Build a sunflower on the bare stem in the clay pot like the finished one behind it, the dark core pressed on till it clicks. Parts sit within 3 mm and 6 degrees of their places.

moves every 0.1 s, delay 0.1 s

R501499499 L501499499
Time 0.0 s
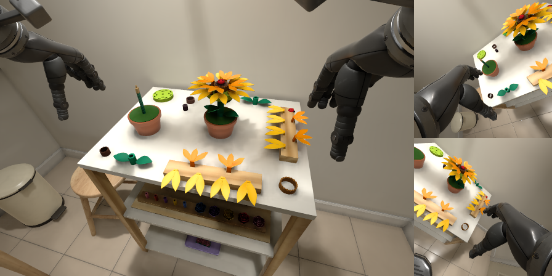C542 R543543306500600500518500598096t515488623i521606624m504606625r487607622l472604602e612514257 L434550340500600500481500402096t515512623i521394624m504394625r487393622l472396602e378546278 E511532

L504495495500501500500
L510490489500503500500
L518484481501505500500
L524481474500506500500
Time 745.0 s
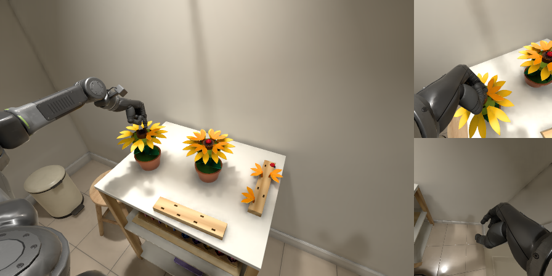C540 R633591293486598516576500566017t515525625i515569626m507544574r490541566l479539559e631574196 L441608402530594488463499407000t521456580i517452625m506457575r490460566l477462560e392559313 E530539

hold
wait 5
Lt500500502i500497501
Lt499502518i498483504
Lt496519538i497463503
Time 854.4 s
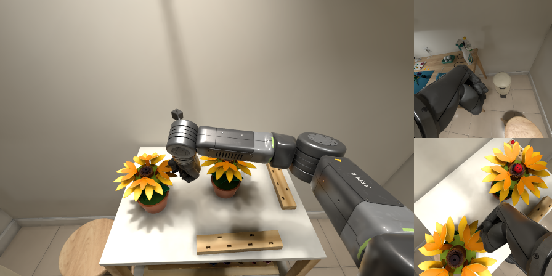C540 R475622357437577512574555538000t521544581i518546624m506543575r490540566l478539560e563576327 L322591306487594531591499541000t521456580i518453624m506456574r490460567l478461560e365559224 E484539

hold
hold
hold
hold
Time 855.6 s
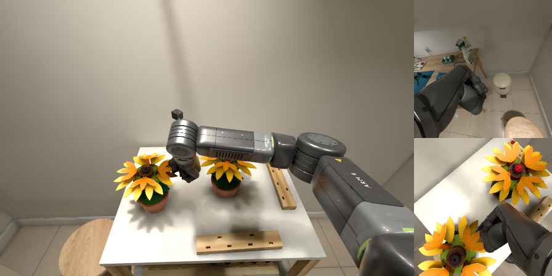C540 R475622357437577512574555538000t521544581i518546624m506543575r490540566l478539560e563576327 L322591306487594531591499541000t521456580i518453624m506456574r490460567l478461560e365559224 E484539

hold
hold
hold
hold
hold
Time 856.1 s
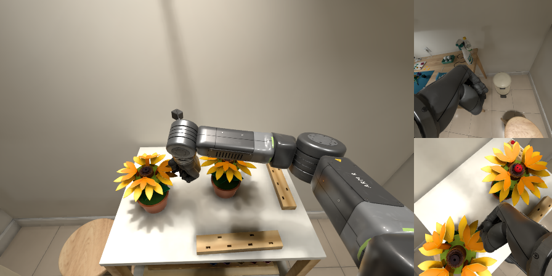C540 R475622357437577512574555538000t521544581i518546624m506543575r490540566l478539560e563576327 L322591306487594531591499541000t521456580i518453624m506456574r490460567l478461560e365559224 E484539

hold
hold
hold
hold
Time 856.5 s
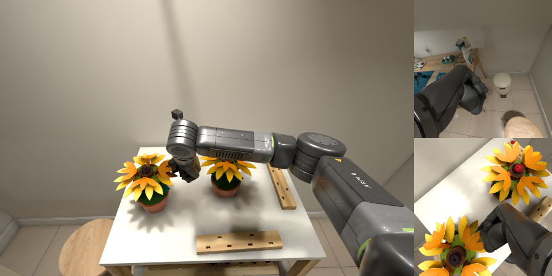C540 R475622357437577512574555538000t521544581i518546624m506543575r490540566l478539560e563576327 L322591306487594531591499541000t521456580i518453624m506456574r490460567l478461560e365559224 E484539

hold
R502499498
R502499497
R502499497
R501498498
R501497499
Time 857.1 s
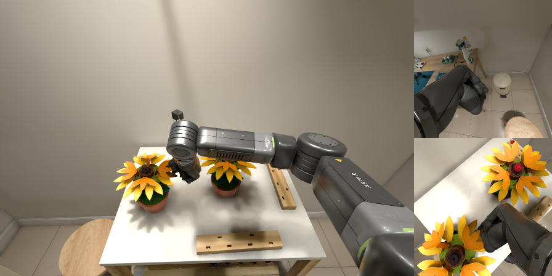C540 R476622356437577512574555538000t521544581i518546624m506543575r490540566l478539560e563577327 L322591306487594531591499541000t521456580i518453624m506456574r490460567l478461560e365559224 E484539

R501496499
R501496499
R501496499
hold
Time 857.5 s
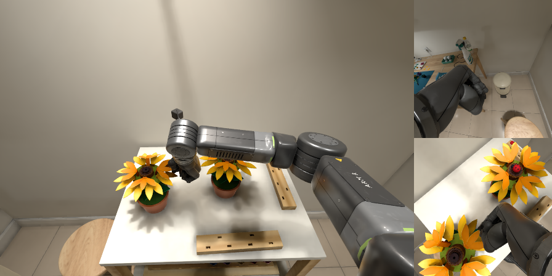C540 R476621356437577512574555538000t521544581i518546624m506543575r490540566l478539560e563576327 L322591306487594531591499541000t521456580i518453624m506456574r490460567l478461560e365559224 E484539

R501497500
hold
hold
hold
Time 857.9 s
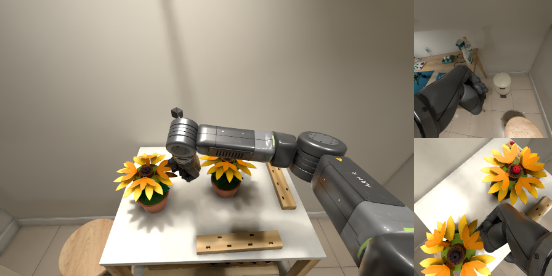C540 R475620356437577512574555538000t521544581i518546624m506543575r490540566l478539560e563576327 L322591306487594531591499541000t521456580i518453624m506456574r490460567l478461560e365559224 E484539

hold
R501498499
R501497498
hold
R500497499
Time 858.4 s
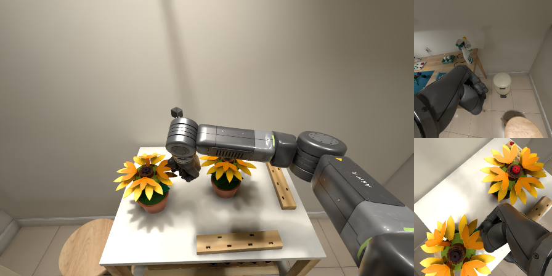C540 R475620356437577512574555538000t521544581i518546624m506543575r490540566l478539560e563576327 L322591306487594531591499541000t521456580i518453624m506456574r490460567l478461560e365559224 E484539

R500497499
R500496499
R500497499
hold
